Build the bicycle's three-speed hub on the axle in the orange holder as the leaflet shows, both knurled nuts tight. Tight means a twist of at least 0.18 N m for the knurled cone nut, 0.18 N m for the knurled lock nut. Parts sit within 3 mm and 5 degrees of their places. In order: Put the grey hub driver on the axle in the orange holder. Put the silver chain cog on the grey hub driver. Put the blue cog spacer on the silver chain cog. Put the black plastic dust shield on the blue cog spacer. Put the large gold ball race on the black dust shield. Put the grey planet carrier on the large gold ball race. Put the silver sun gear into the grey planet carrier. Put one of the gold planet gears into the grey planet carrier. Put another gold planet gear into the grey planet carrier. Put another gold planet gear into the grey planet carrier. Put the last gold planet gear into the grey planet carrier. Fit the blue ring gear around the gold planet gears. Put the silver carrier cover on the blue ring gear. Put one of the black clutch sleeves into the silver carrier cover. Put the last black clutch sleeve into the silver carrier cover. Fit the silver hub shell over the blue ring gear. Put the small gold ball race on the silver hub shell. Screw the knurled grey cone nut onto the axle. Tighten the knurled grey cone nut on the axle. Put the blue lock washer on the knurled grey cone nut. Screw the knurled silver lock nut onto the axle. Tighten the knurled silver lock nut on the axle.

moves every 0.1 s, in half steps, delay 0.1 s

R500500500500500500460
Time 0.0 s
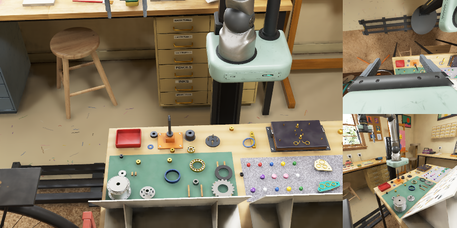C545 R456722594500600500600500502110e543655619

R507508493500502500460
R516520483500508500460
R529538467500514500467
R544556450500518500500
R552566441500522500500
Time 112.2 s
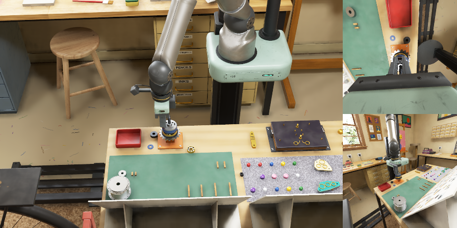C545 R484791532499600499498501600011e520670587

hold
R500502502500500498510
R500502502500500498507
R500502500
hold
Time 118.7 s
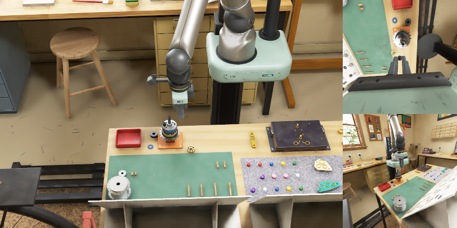C545 R500778529502600500498500600011e530664594

R489502506
hold
hold
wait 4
R500516500
R500534500
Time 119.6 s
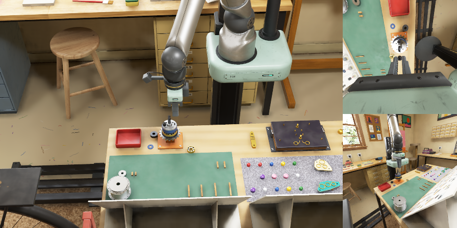C545 R495778532499600499498501600011e529664595

R500546500
R500548502
R500538500
R500526500
R500516500
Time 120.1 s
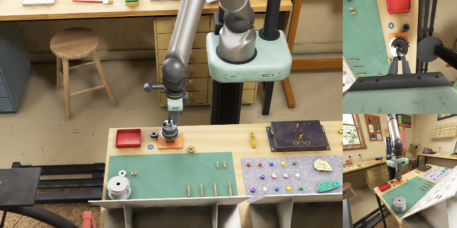C545 R495789532500600499498501600011e525667590

R500510500
hold
hold
R500500500500500500508
hold
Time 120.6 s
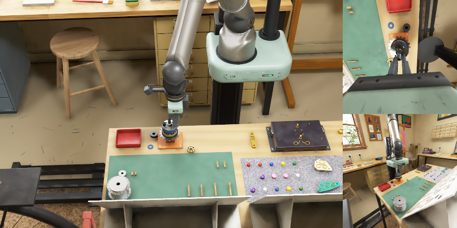C545 R495792532499600499498501600010e524668588

hold
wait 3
R500484500
R500466500
R500442500
R500426500
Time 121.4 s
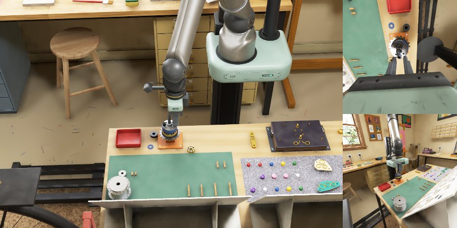C545 R495788532499600499498501600018e526667590

R500434500
R500456500
R500480500
hold
hold
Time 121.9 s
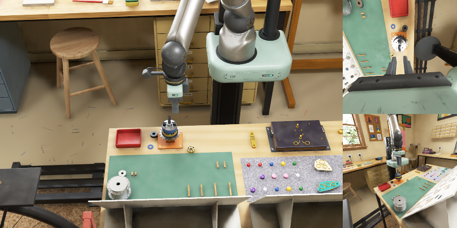C545 R495774532499600499498501600018e531662597

hold
B500496500
B500483500
B500468500
B500458500
B500458500
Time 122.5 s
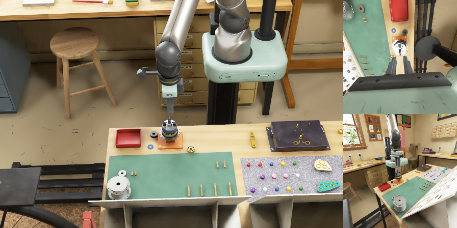C545 R488774532499600499498501600018e524662597

B500467500
B500484500
hold
hold
hold
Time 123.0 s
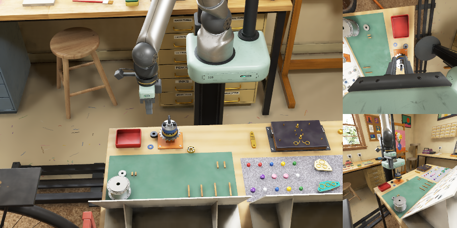C545 R474774532500600499498501600018e510662596

hold
hold
R493504484500502500540
R484508466500504500540
R473514442500506500540
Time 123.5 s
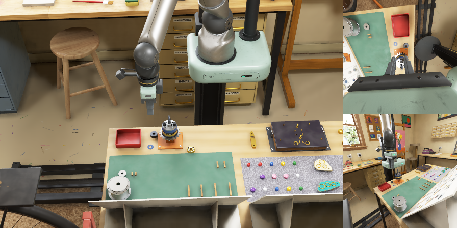C545 R474774530499600499499501600036e509663595

R464516424500510500525
R459520415500510500500
R458520412500510500500
R458520412500510500500
R460520411500510500500
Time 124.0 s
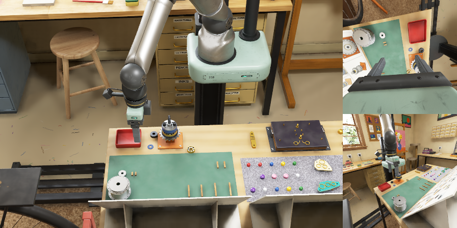C545 R464779510500600500507500600084e500675580

R460520411500510500500
R458522410500510502500
R458528414498512502500
R462534421498514500500
R473544442500512500500
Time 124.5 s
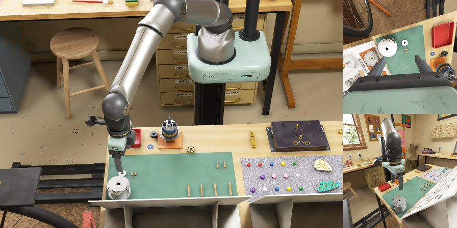C545 R454784487500600501516499599084e492696561

R484552464
R495540485498504502500
R497526495
R498512500
hold
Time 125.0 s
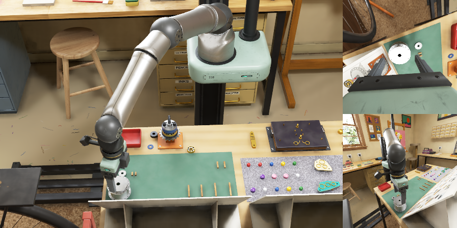C545 R449795476500600500524500597084e489712553

hold
hold
hold
R500516500
R500532500
R500536500
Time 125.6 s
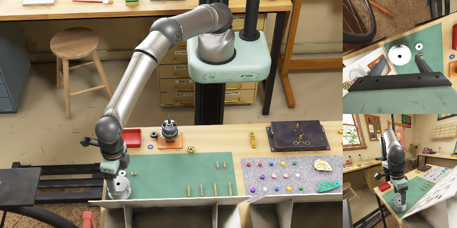C545 R449796476500600500524500597084e489712553

R500528500
R500518500
R500510500
R500504500
hold
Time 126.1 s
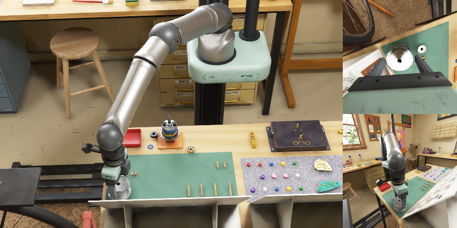C545 R449804476500600500524500597084e489715552

R500500500500500498484
R500500500
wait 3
R500502500500500500493
R500502500500500500504
hold
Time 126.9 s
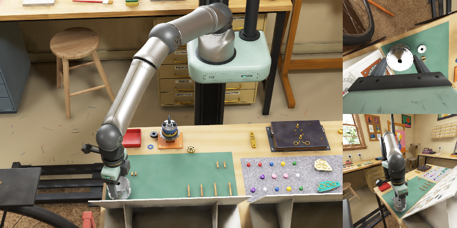C545 R449804476500600500524500597073e488716552

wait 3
R500484500
R500462500
R500430500
R504408503
R511400514
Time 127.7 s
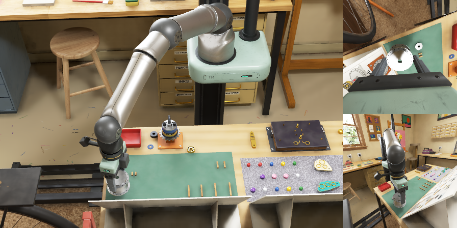C545 R449793476500600500524500597073e489712553

R523408531
R539428552500502500500
R550448567500504500500
R557464576
R560474579502504498500
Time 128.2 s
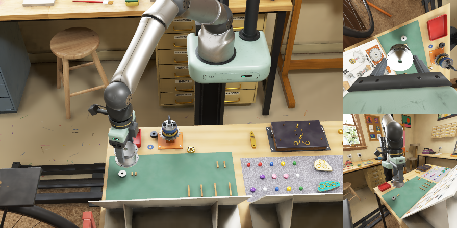C545 R458773489500600499526501597073e496689565

R560476581
R560476581
R560478581500504500500
R560480581
R560486581502504498500
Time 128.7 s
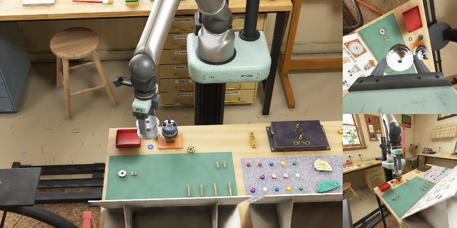C545 R475767512500600499529501596073e507669583

R558494580502504498500
R550508569
R539518552
R526520534
R515512519500502500500
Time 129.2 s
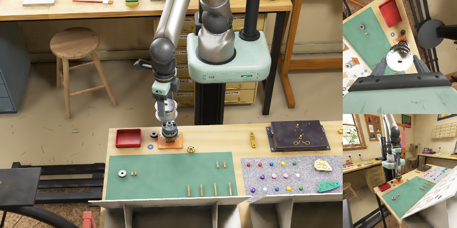C545 R489769530500600500530500595073e518660598

R506506509
hold
hold
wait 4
R500518500
R500538500
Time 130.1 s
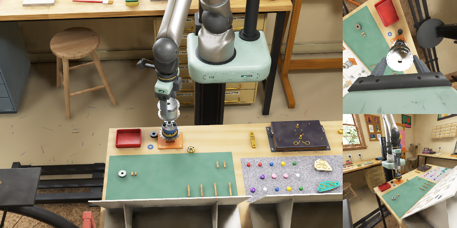C545 R490770532500600500531500595073e519659600

R502550500
R502550500
R500544500
R500534500
R500530500
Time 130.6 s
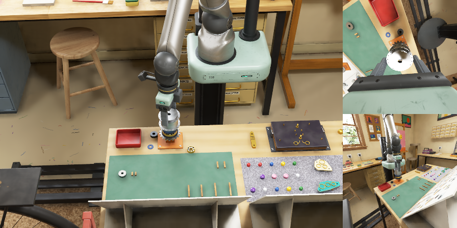C545 R490783532500600500531500595073e515662593

R500528500
R500526500
R500522500
R500516500
R500510500
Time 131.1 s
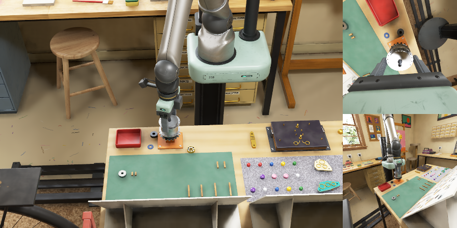C545 R490790532500600500531500595073e512665589

R500504500
hold
hold
R500502500500500500510
R500502500500500500509
hold
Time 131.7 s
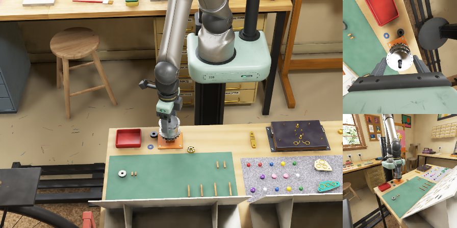C545 R490791532500600500531500595078e512665588

hold
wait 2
R500484500
R504468499500502500500
R518464491498510500500
R534472480498520500500
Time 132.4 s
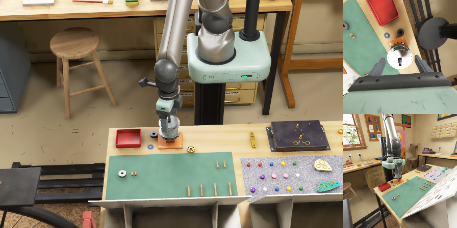C545 R490788532500600500532500595082e513664590

R546508472496532499500
R555548468494540499500
R555570466494544499500
R550570471494542499500
R535562478494532499500
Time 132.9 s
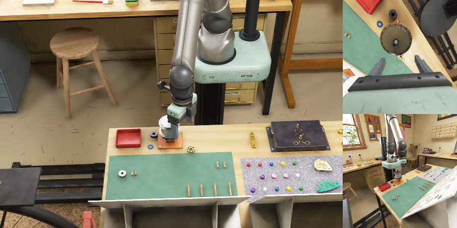C545 R503794524500600496560503580082e518666583

R519552487494522499460
R507538493496514499460
R503522496498508500461
R502510498500504500500
hold
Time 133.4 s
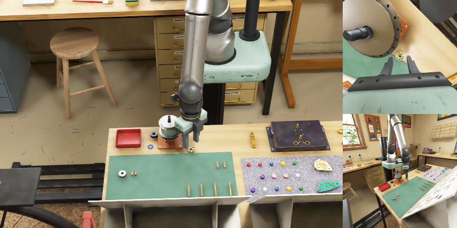C545 R508806521500600492575505566038e520672573

R500500500
hold
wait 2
R500514498
R500526498
R498526498
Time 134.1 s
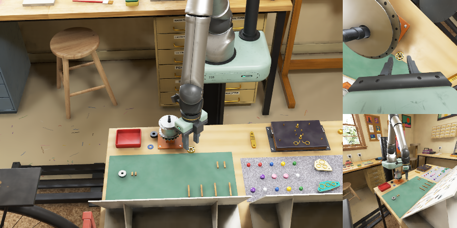C545 R508808521500600492575505566038e519673572

R498520498
R500516498
R500510498
hold
hold
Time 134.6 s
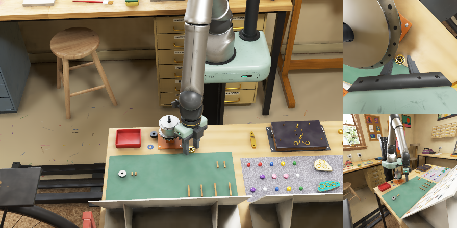C545 R508813520500600492575505566038e518676568

R500500502500500498484
hold
R500500500
hold
hold
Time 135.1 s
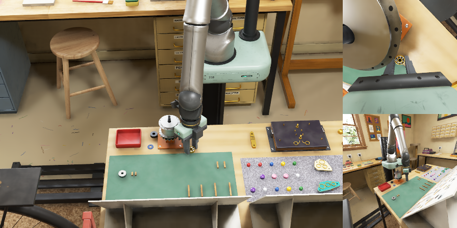C545 R508813520501600492575505566026e518676569

R500500500500500500494
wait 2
R500482500
R500460500
R500434500
R500412500
R500400500
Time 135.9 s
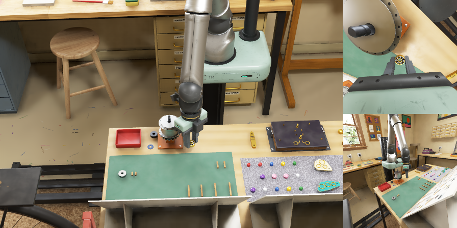C545 R508805520501600492575505566026e519671574

R498400502500500500500
R493402505500496500500
R484408511502488500500
R456440526506466501500
R433478542509444504500
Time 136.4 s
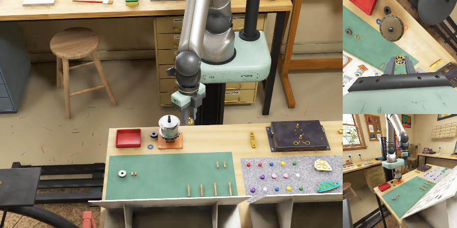C545 R505776522500600493570505572026e524661593

R430506544510444502500
R446520536508454502500e481506492
R463522521506468501500
R479516512504482501500
R491508506502492502500
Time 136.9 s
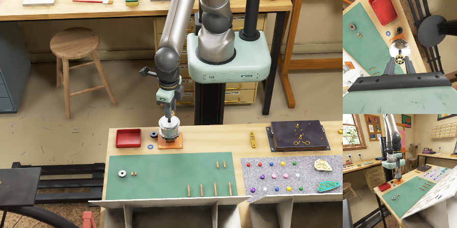C545 R491778531501600500534499594026e519661594

hold
hold
hold
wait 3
R498510500500500498500
R498520502
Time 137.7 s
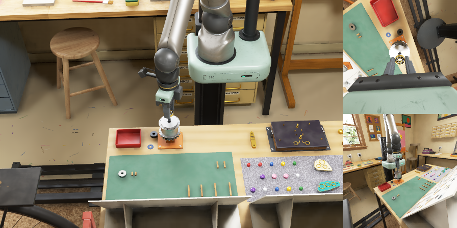C545 R490779532500600501532499595026e518661594

R498526500
R502528500
R502526500
R500520500
R500514500
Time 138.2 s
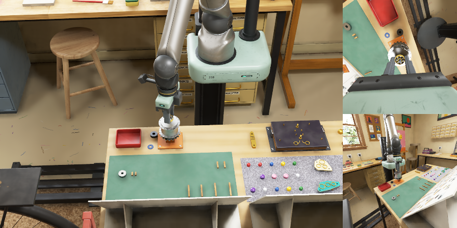C545 R490785532501600501532499595026e516663590

R500510500
hold
hold
R500502500500500500510
hold
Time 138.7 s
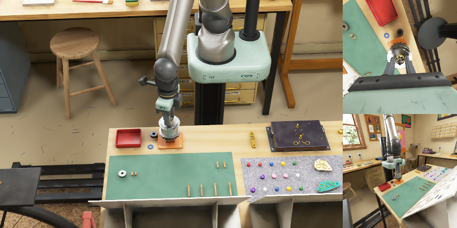C545 R490788532501600501532499595026e515664589

hold
hold
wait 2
R500482500
R496466501
R478470510499500496500
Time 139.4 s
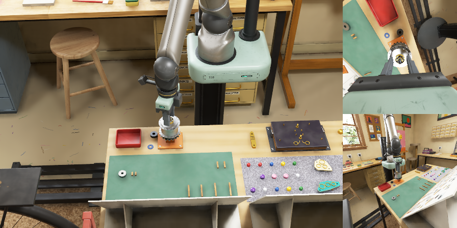C545 R490786532501600501532499595036e515664590

R457488520496502491500
R439516529494504487500
R433544532493504482500
R440568525494502480500
R455578520491502482500
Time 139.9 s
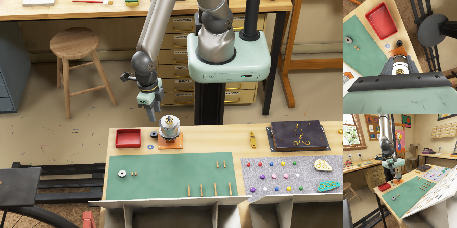C545 R478787538511599497534499594036e507665593

R479576512493504484500
R495564505494504489500
R504546499497502493500
R504528499499500496500
R505512497
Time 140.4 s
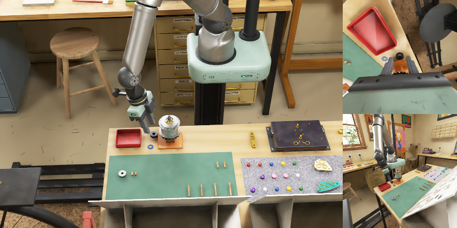C545 R472806540524597491536499593036e489675588

hold
R500500500
hold
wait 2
R502512498
R507526497
